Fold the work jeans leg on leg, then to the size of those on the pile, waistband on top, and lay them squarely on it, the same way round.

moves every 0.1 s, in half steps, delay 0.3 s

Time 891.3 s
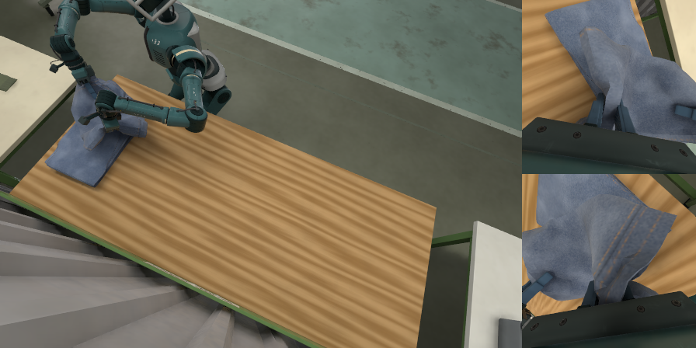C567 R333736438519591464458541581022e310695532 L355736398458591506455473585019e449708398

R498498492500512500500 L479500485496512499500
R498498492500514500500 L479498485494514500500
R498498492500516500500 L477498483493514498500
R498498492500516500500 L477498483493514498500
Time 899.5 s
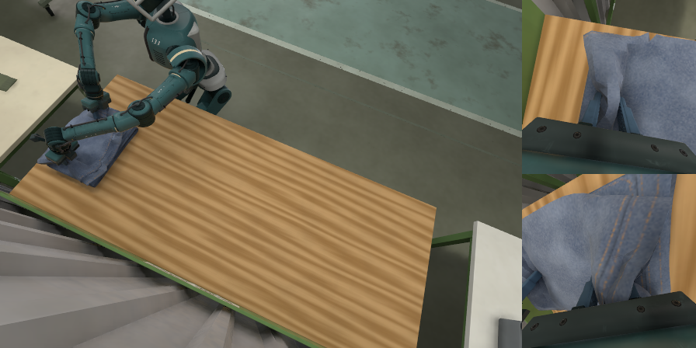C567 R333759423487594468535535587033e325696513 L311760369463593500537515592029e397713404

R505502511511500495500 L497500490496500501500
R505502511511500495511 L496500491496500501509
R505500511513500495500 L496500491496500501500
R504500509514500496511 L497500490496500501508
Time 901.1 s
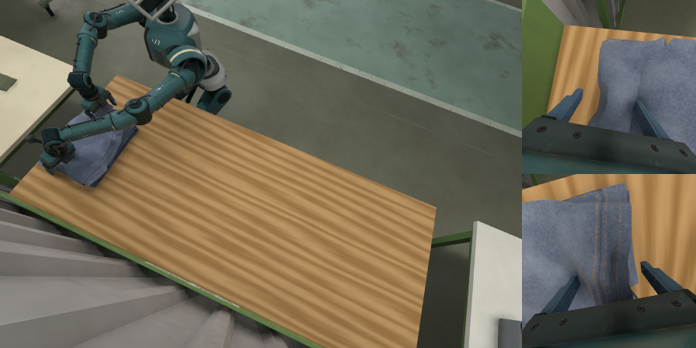C567 R336758432501600502537498593109e332702506 L308757362460591491537525590090e394713406

hold
hold
R501492502496500501500 L500494500
R499482502492500502500 L502484501498500501500e508484498
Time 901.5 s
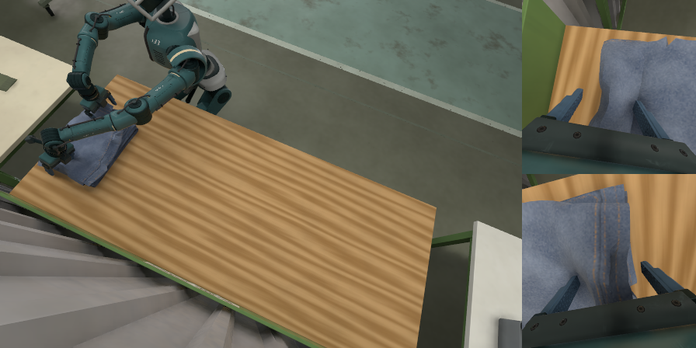C567 R336757432501600503537497593109e333702506 L308757361460591491537525590090e393713406

R499472502489500505500 L503476503497500503500
R501466504485498506500e482460525 L503470505
R501462504483498506500 L504468507498500501500
R500462506481498507500 L504464509
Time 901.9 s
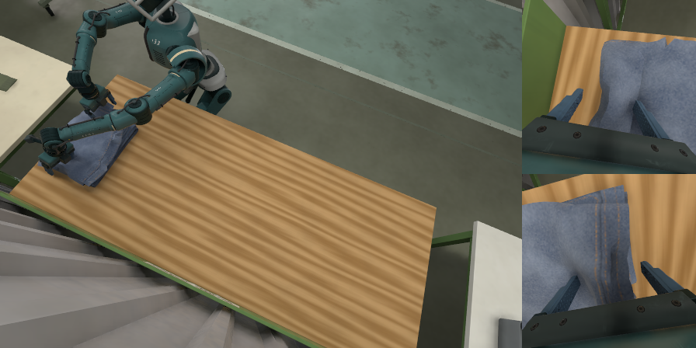C567 R336756432500600500537500593109e331700507 L308756362460591491537526589090e394711406

R502462506479496508500 L506464509498500501500
R502462506479496508500 L508464508
R504466509487488505500 L511464510498500501500
R505470513495480503500 L511464512498498499503
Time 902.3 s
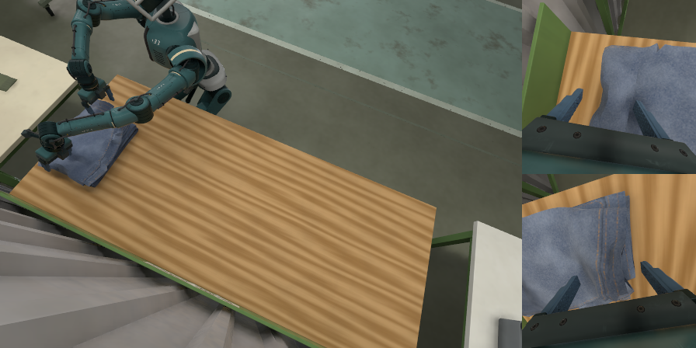C567 R337748433495599488536513592109e327692514 L309749363459590489536527589090e397708405

R508472516501474504500 L516468512501498496500
R509472518503472505500 L520468513503496495500
R511472518503472505500e498484517 L526468514505496495500
R511472520501470504500e496484516 L530466513504496493500
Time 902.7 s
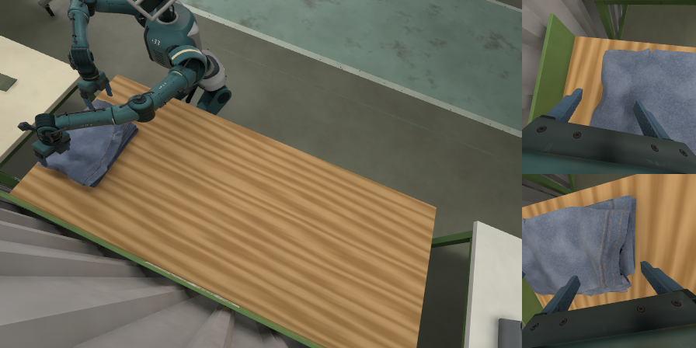C567 R337741435492597477527524593109e323686521 L311741365459590487536529589093e400704404

R513472519501470504500e496486516 L532468512504496493500
R511474520503470505500 L534468512502496493503
R516478521503470505500 L540470510502496493500e528478497
R516480523501472504500 L544472509504496493500e531478498
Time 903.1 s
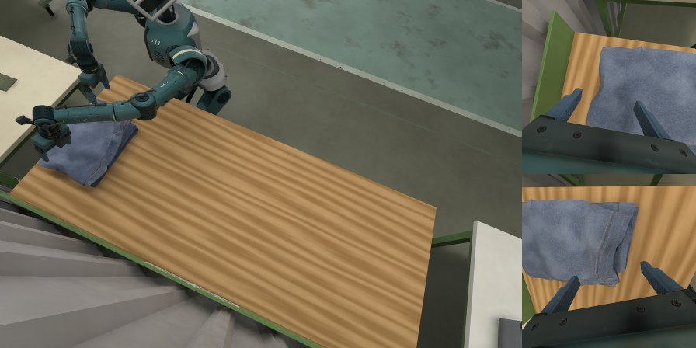C567 R340734439494597477505524597109e322683524 L316734368463592489534525591093e403700404

R514482523501474504500 L544474511504496493500
R516484521503474503500 L544478511505496495500
R515486519503474503500 L544480509503496495500
R515490519503476503500 L545482507503496495503
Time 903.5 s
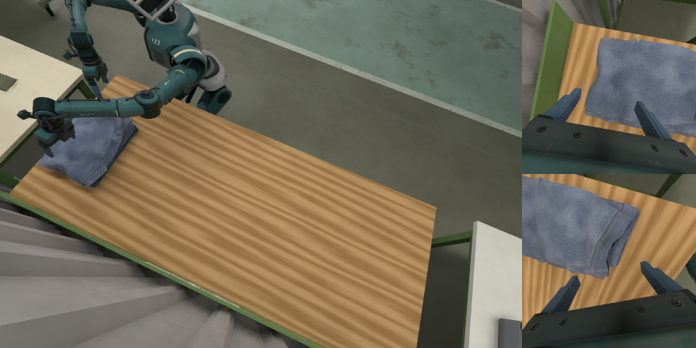C567 R343729444495597477483522596109e321681528 L325728370468594490533521592096e409696403

R513494519501478504500 L543484507503498495500
R515494519501480504500 L539488508503498495500
R513496517503482503500 L537490507503498495500
R512498515502484501500 L535490505503498495500
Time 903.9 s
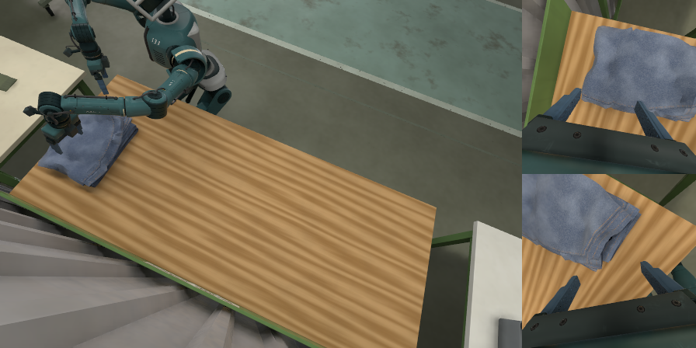C567 R346726449497597477463520591109e319680531 L335723373472596491531517594099e418694401

R511498512501486502500 L530494505
R509500510501488502500 L524496504501498498500
L515496502
R501500502
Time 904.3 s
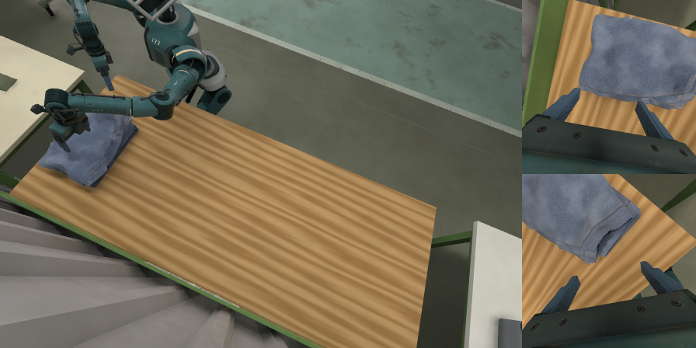C567 R349725452497597478452518586109e318680532 L342721374475596493530515594099e422694401

hold
R500500500
R500500500500498500497
R497500495501494502500
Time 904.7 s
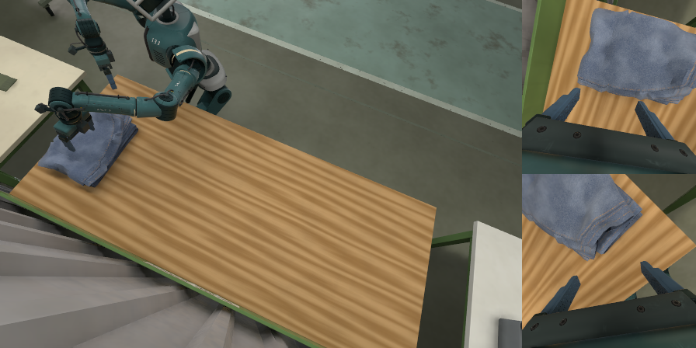C567 R350725453498598478447517583109e318680532 L346720375476597493529514595099e425695400

R491502490503490503492
R488504485503488505500
R487504481503486505492
R486504477504484507500e512502482
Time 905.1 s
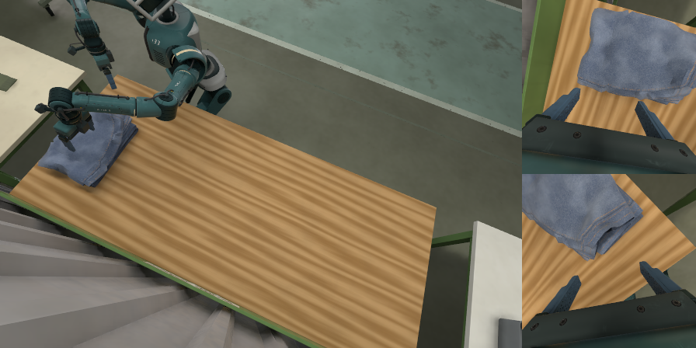C567 R350725453497598478444517581102e318680532 L346720375476597493529514595099e425695400

R483506475504480507490e513504480
R480508472504478507500
R479510468504478509489
R479512466503478510500
